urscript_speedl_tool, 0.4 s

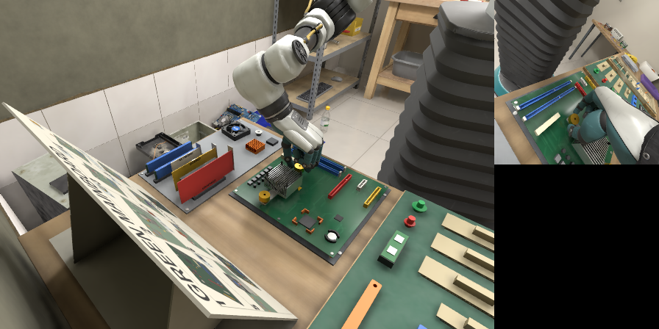R 123 413 515, 0 100 0, 95 1 -32, 12, tips 15 28 124, 15 66 126, 6 44 74, -10 40 66, -21 39 60. Base. Camera 441, 1 62 78, 100 -1 0

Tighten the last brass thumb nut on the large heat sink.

speedl(in_tool([0.000, 0.000, -0.001, -0.01, 0.00, 0.14]), a=5)
rq_move(255)
set_thumb([0.002, 0.006, -0.002])
set_index([0.003, -0.012, -0.002])
set_middle([0.000, 0.000, 0.000])
set_ring([0.000, 0.000, 0.000])
set_little([0.000, 0.000, 0.000])
set_base([0.000, 0.000, 0.000])
